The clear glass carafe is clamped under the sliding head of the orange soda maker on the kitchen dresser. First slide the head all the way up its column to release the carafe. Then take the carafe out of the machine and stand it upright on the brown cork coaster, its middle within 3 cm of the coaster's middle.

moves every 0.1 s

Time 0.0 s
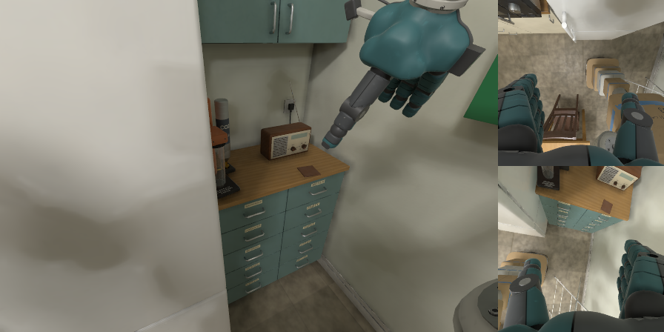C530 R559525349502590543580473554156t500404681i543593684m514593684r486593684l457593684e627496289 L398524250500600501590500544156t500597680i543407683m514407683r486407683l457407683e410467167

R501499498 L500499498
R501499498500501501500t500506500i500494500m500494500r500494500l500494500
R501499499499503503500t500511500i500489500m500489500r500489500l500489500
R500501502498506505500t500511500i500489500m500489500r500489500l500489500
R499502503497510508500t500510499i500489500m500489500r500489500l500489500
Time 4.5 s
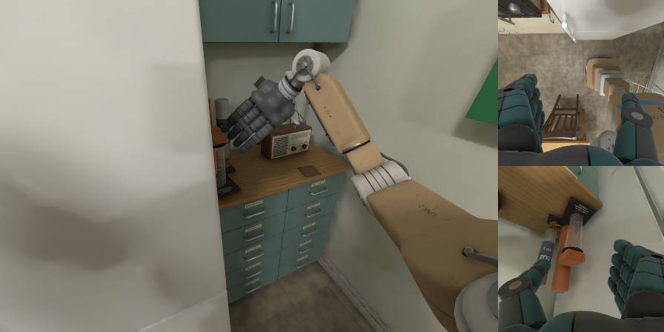C531 R499556414441573535452503412122t500425680i543572684m514572684r486572684l457572684e576563340 L399524249500600501590500544156t500597680i543407683m514407683r486407683l457407683e411467166

R474509522494515508500
R473510522494515508500
R473510522495515508500
R473512521496515507500
R478509516497512506500
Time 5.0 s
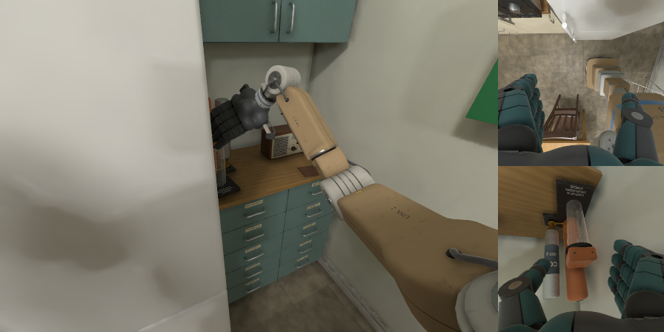C531 R484563426441569543431485429122t500425680i543572684m514572684r486572684l457572684e559567341 L399524249500600501590500544156t500597680i543407683m514407683r486407683l457407683e411467166

R485506509498508504500
R494502504500504502500
R499499500501502501500
hold
hold
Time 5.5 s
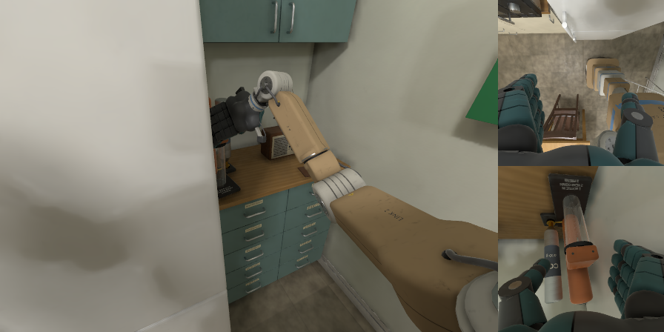C531 R482564428442567546427483434122t500425680i543572684m514572684r486572684l457572684e555569341 L399524249500600501590500544156t500597680i543407683m514407683r486407683l457407683e410468166

hold
hold
hold
R502497498
hold
R502497499
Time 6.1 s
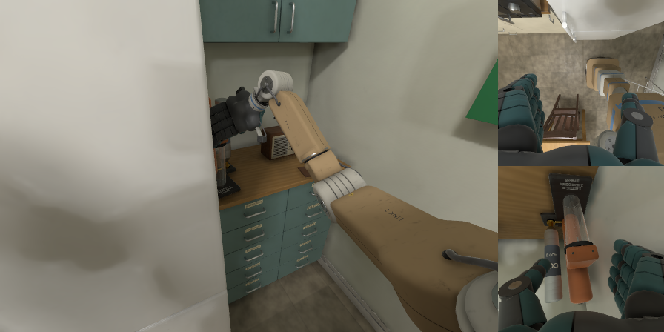C531 R482564428442567546427483434122t500425680i543572684m514572684r486572684l457572684e555569341 L399524249500600501590500544156t500597680i543407683m514407683r486407683l457407683e411468166

hold
hold
R495502505499500502500t500503500i500498500m500498500r500498500l500498500
R487506512499501503500t500505500i500493500m500493500r500493500l500493500
R479510521498501504500t500505500i500490500m500490500r500490500l500490500
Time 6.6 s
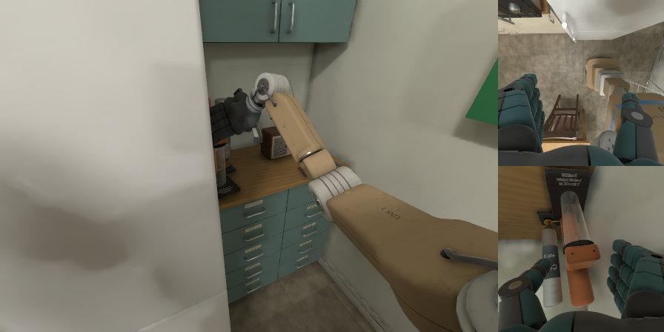C531 R478566432440566545427480434115t500427680i543568684m514568684r486568684l457568684e552568341 L399524249500600501590500544156t500597680i543407683m514407683r486407683l457407683e410468166

R474512526498501505500t500505500i500496500m500496500r500496500l500496500
R474514525498502505500t500505500i500496500m500496500r500496500l500496500
R477515521499502504500t500505500
R482513516t500506501
R485512512501501502500t500502500
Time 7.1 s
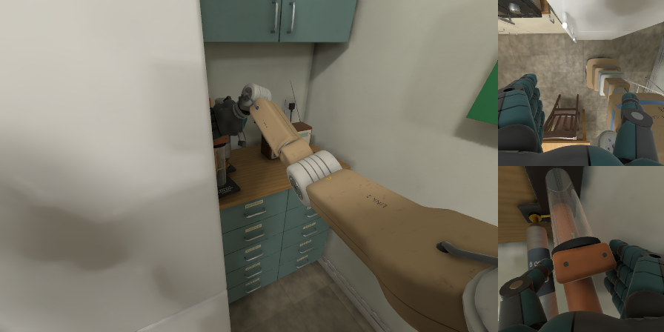C531 R465574445437564544428472436104t500434681i543563684m514563684r486563684l457563684e539558343 L399524249500600501590500544156t500597680i543407683m514407683r486407683l457407683e411468165

R489511509t500506501i500498500m500498500r500498500l500498500
R492510506t500512500i500495500m500495500r500495500l500495500
R496504502t500502500i500499500m500499500r500499500l500499500
Rt500497500i500501500m500501500r500501500l500501500
hold
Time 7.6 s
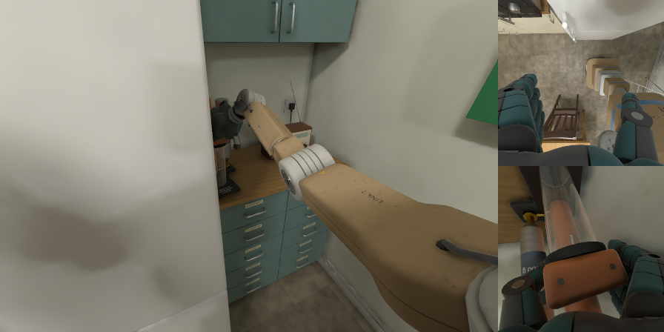C531 R462578448436563545428472437098t500437681i543561684m514561684r486561684l457561684e535555343 L399524249500600501590500544156t500597680i543407683m514407683r486407683l457407683e411468166

Ri500502500
Rt500502500m500498500r500498500l500498500
Rt500509500m500492500r500492500l500492500
Rt500510500m500489500r500489500l500489500
Rt500511500i500502500m500489500r500489500l500489500
Rt500511500m500489500r500489500l500489500
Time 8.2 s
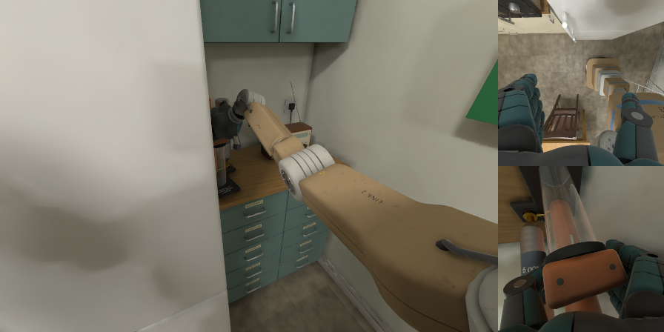C531 R462578448436563545428472437086t500443681i543556684m514556684r486556684l457556684e535555343 L399524249500600501590500544156t500597680i543407683m514407683r486407683l457407683e411468166

Rt500498500m500489500r500489500l500489500
Rm500488500r500488500l500488500
Rt500497499m500488499r500488499l500488499
Rm500488499r500488499l500488499
Rm500488499r500488499l500488499
Rt500505500i500499500m500498500r500498500l500498500
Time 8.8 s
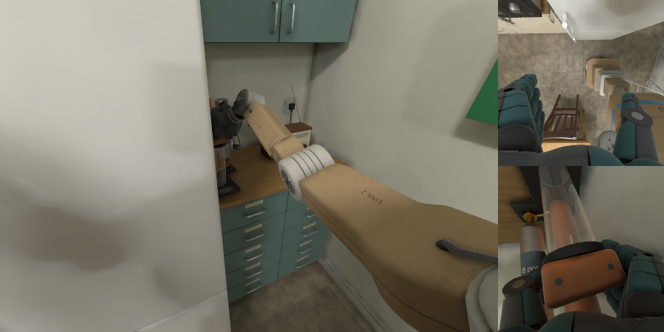C531 R461578448436563545428472437078t500442680i543546684m514546684r486546684l457546684e534555343 L399524249500600501590500544156t500597680i543407683m514407683r486407683l457407683e411468166

Rt500517499i500496499m500495499r500495499l500495499
Rt500527496i500492498m500491498r500491498l500491498
Rt500528495i500490498m500490498r500490498l500490498
Rt500530494i500487498m500487498r500487498l500487498
R502495499
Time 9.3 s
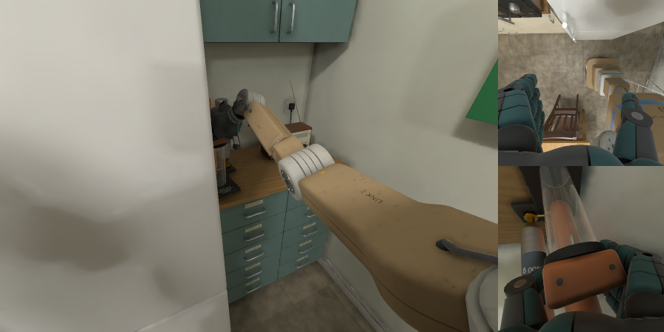C531 R462578448437563545427472437070t500448680i543543683m514543683r486543683l457543683e534554343 L399524249500600501590500544156t500597680i543407683m514407683r486407683l457407683e411467166

R502491499
R502487499
R502483499
R502480499
R502476498
